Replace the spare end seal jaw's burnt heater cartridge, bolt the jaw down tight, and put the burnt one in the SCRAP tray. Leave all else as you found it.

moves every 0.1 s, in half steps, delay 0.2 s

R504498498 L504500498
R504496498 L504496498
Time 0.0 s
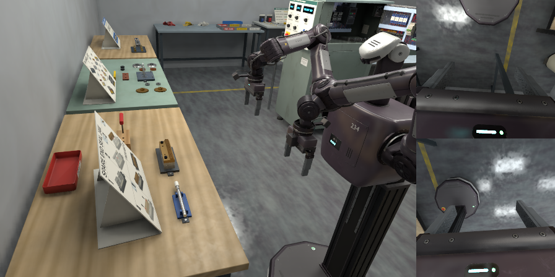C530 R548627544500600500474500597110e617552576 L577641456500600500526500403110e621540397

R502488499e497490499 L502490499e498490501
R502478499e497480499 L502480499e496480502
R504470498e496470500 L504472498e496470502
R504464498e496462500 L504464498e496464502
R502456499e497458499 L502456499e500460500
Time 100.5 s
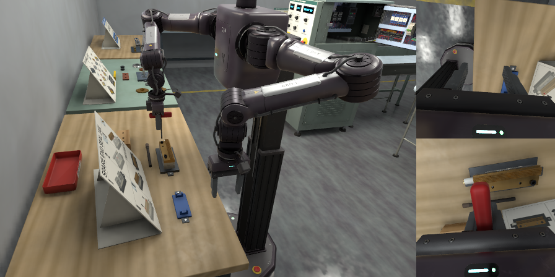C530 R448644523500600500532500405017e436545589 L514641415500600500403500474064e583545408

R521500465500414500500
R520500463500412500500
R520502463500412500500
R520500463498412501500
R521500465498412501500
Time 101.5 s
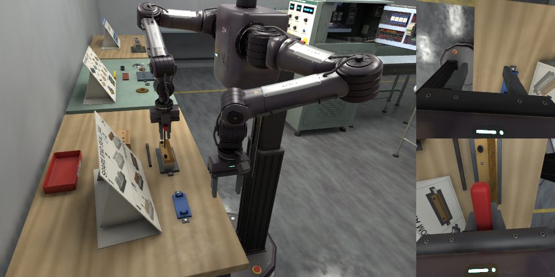C530 R458645501499600500591500543017e437536560 L514641415500600500403500474064e583545408

R514500475500436500500
R511500486500458500500
R504498496500478500500
hold
hold
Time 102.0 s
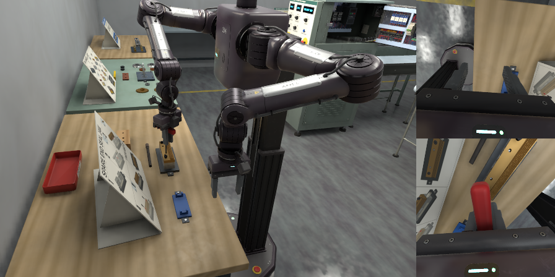C530 R461646495499600501557500582017e441533552 L514641415500600500403500474064e582545408

hold
hold
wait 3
R503498505
hold
hold
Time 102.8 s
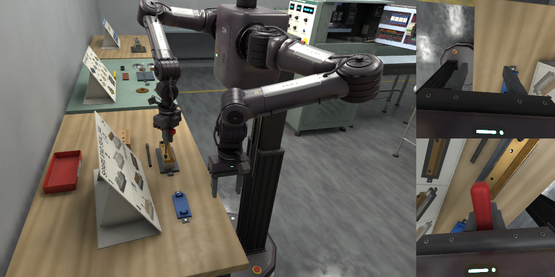C530 R461646495499600501557500582017e440533552 L514641415500600500404500474064e583545408

hold
R500502504500472500500
R500504509499442498500
R500504513499432498500
R500504513499438498500
R502504508500462500500
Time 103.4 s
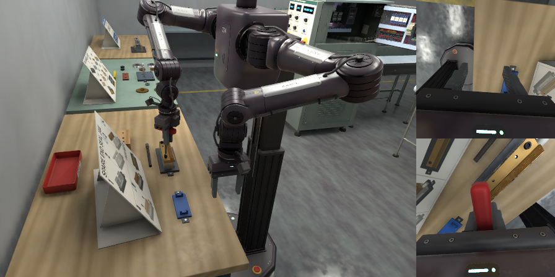C530 R461646496500600500532500595017e441530551 L514641415500600500403500474064e583545408

R502504504500488500500
R501506502
R501510502
R501510502
R502510504
